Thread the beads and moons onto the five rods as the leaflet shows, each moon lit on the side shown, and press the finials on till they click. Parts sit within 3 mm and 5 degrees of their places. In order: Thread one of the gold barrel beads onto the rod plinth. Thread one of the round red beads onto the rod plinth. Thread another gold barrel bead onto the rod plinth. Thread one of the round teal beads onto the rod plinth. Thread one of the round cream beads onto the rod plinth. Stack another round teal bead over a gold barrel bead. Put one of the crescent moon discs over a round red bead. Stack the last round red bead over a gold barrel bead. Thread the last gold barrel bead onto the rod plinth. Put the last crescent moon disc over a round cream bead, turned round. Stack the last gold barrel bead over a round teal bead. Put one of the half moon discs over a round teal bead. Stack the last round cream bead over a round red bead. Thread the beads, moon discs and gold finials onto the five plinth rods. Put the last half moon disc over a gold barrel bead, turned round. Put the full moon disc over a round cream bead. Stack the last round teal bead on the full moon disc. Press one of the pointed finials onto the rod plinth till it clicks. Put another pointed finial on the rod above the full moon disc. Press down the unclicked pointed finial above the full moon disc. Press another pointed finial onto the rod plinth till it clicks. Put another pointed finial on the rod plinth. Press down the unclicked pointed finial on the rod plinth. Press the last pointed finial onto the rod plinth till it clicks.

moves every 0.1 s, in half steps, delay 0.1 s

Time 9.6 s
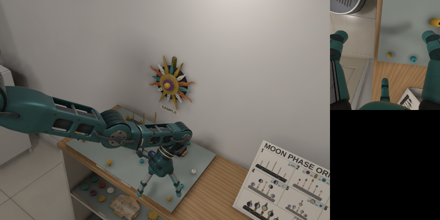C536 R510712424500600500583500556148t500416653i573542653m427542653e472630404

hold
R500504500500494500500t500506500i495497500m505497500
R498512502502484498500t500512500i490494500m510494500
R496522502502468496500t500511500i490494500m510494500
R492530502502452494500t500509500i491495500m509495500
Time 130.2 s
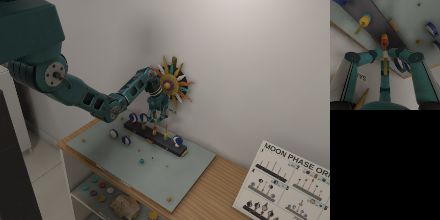C536 R503705513495599512403492524014t500485652i513508652m486508651e457647453

R500538500t500503499i496497498m504498498
R500518500t500499500i501500500m499500500
Rt500499500i501501500m499501500
Rt500498500i501501500m499501500
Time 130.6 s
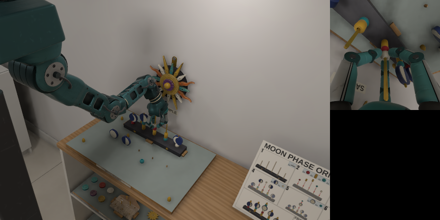C536 R503711514495599513403492524018t500483652i515509652m485509652e457647453

Rt500498500i502501500m498501500
Rt500496500i503502500m497502500
Ri504502500
Rt500497500
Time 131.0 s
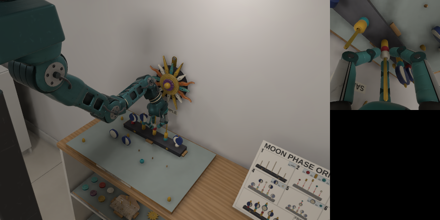C536 R503711514495599513403492524024t500480652i518510652m482510652e457647453

R500498500t500497500i503502500m498501501
R498486498500502500500t500495500i504502500m496502501
R494472496500508500500
R487474489502518500500
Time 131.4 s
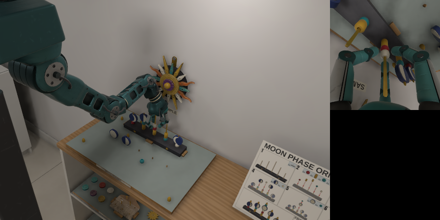C536 R503708513496599513404492527033t500475652i522512652m479512652e456648453

R479486483504532500500
R469498476504546502500
R463508474504558502500
R463516478506564504500
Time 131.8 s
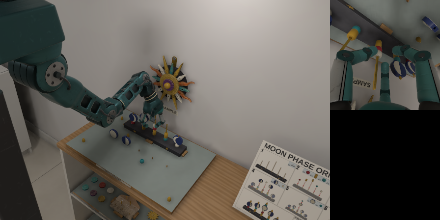C536 R498706509499599516414491550035t500474652i522513652m478513653e453651450

R465524482506564506500
R469530488504564508500
R470534492504566508500
R474532499503566510500
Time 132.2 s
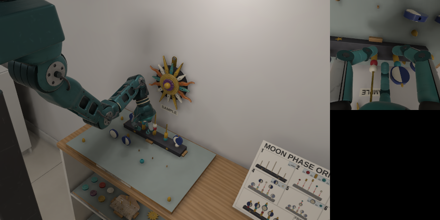C536 R491712506504598520448485584035t500474652i522513652m478513653e451652450

R478532507505566510500
R481530511503566510500
R483526513503566512500
R485520517503566512500
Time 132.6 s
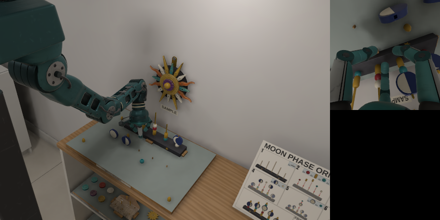C536 R485719508507598520501480598035t500474652i522513652m478513653e454647455

R485516519503566510500
R483508517501566510500
R483504515501566512500
R483498511503566512500
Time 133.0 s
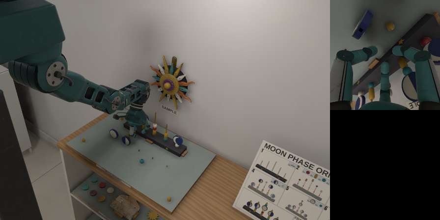C536 R482722511508598518543480588035t500474652i522513652m478513653e456642459

R482492507503566510500
R480488499501564510500
R478486493501564512500
R475484483499566512500
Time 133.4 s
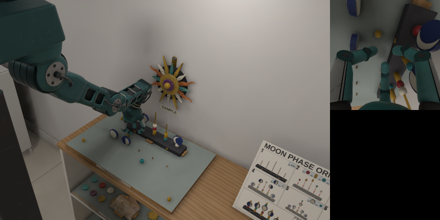C536 R477719512509599515584485552035t500474652i522513652m478513653e457645456

R473484475499566510500
R474486467499560510500
R474492461497552510500
R478500461498542508500
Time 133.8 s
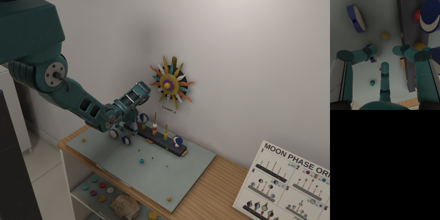C536 R472716505507599510599492511035t500474652i522513652m478513653e452655444

R482510465498532506500
R487520473498520504500
R493528482498512502500
R497520490498506502500
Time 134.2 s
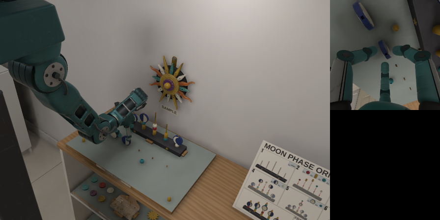C536 R469720499505600507600495493035t500474652i522513652m478513653e449660437

hold
hold
hold
R500510500i499499499m502499499
R500520500502500500500t500504499i494497498m506497498
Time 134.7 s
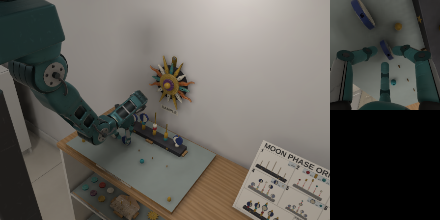C536 R469721498505600507600496492035t500474652i522513652m478513653e449660437

R502520502t500501500i498499500m502499500
R502514500t500506501i495497501m505497501
R500508500t500509501i493496501m502499501
Rt500507500i497498500m504498500
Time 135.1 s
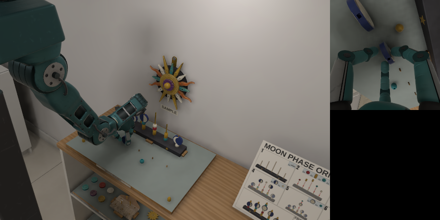C536 R469725499505600507600496492026t500478653i518511652m482510653e449660437

Rt500506500i495497500m505497500
Rt500502498i497498498m504498498
Rt500503498i493496497m506497497
R500498500t500503497i492495495m506497496
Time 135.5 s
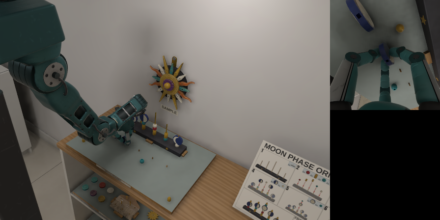C536 R469725498505600507600496492017t500484652i515509653m486508652e449660437

R500492500t500504498
R500486500m505497497
R500482500
R500482500
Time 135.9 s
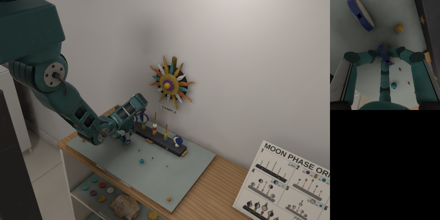C536 R469723499505600507600496492015t500485651i515509652m487507651e449660437

R500482500
R500484500
R500490500
hold
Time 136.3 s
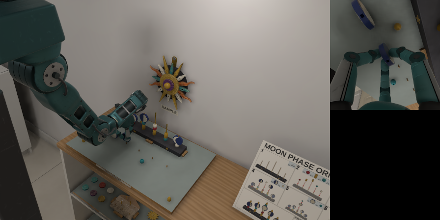C536 R469720499505600508600496492014t500485651i515509652m488507650e449660437

hold
R504492504504492496500t500505498i490494495m506496497
R508486508508484492500t500508497i487492493m510494495
R513490513515470487500t500508496i486492492m511494494
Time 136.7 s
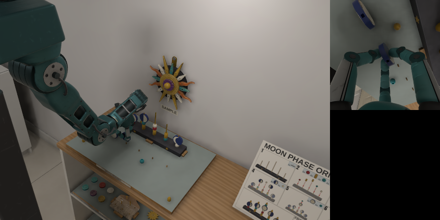C536 R469718499506599510600494496014t500486651i515509652m488507650e449660436

R519498515517458481500
R527504515517448477500
R529508512515442475500
R532510508512440471500
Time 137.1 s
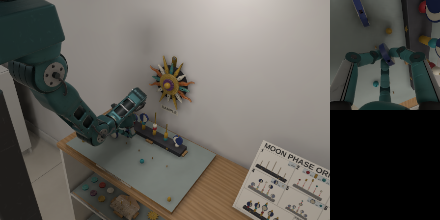C536 R474718503514596525594479527011t500488650i516509652m490506649e448660436

R530510504506442470500
R530506500502442470500
R530502498498442470500i484491491m509495495
R528498495494442470500t500507496i483490490m511494493
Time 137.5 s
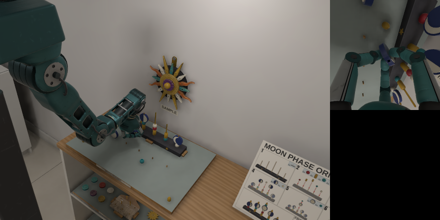C536 R481720503521591537568459562010t500489650i516509652m490506649e448661436

R530492494490442469500t500508496i481489489m512493493
R530486492485442471500
R531482490483442473500
R528476491481442475500
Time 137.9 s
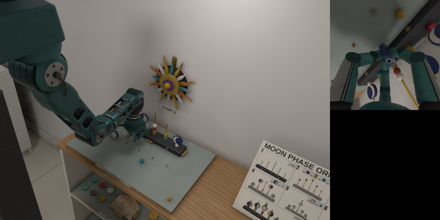C536 R488718502523589539525455586009t500490649i516509652m492505649e447660437

R528470491479442477500
R530462494477442479500
R530458496475442483500
R530454500473442485500
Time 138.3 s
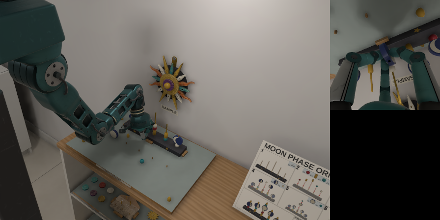C536 R494711500521591535479469593009t500490649i516509652m492505649e448659439

R532450500473440487500
R532450504472440491500
R534450506472440493500
R536452508472440497500
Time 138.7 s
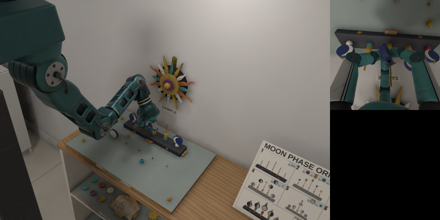C536 R501700500516596525439490578009t500490649i516509652m492505649e451656444

R540454510474440499500
R541458514476438501500
R543464516478438505500
R543474516480442507500
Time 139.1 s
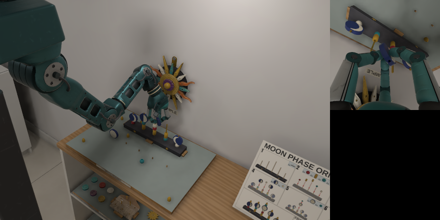C536 R509691502507599511410502544009t500490649i516509652m492505649e457650450

R543486514482446507500
R533500512488458505500
R522510507494472504500
R510510503
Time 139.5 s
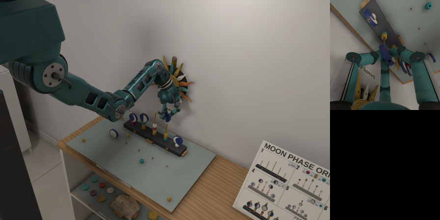C536 R517689505500600500401500510009t500490649i516509652m492505649e463644453

R502504500500496500500
R500500500
hold
hold
